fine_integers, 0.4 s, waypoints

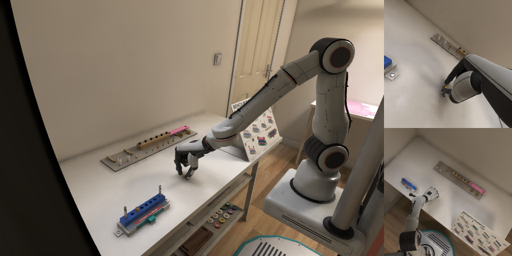R 508 288 826, 11 1 -99, 99 0 11, 4, tips 22 47 176, 22 85 179, 9 62 106, -14 57 94, -30 55 85. Base. Camera -16 913 1406, 57 -71 -41, -76 -64 7
50752,28832,82585,21639,21746,1228,442,2170,4749,17649,2238,8477,17851,914,6167,10586,-1382,5734,9403,-2998,5520,8479,0,0,0

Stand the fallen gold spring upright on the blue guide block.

50767,28825,82579,21635,21745,1229,46,2163,5162,17649,2347,7699,17863,902,6175,10518,-1472,5743,9361,-3030,5523,8491,19,-2,-2
